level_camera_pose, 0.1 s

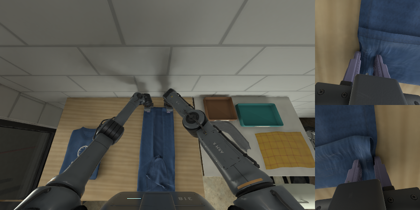R 98 909 311, 0 100 -4, 3 4 100, 28. L -78 908 316, 0 100 0, -3 0 -100, 29. Base. Head 0 69. Camera 925, 0 93 36, 100 0 0
R524727328500600496503504600028 L480727329500600500497500400029 B500500500 E500500

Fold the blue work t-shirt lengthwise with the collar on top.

R525728327500600496503504600020 L480728328500600500497500400021
